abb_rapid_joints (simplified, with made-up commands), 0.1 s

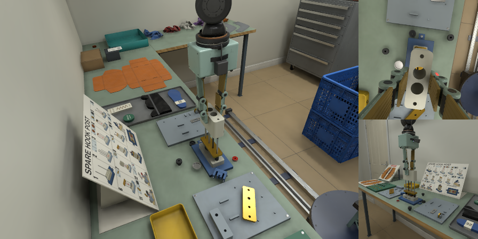R joints 26 35 101 0 44 64, 722 -340 210, 0 0 -100, -100 0 0, 39. Torso joints 152. Base. Camera 998 182 647, -23 -76 -61, -93 35 -8
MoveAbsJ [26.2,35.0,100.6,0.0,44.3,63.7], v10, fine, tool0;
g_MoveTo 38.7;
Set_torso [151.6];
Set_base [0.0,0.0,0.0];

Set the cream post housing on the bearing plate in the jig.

MoveAbsJ [26.2,35.6,101.1,0.0,43.3,63.7], v60, fine, tool0;
g_MoveTo 29.1;
Set_base [0.1,0.1,0.0];
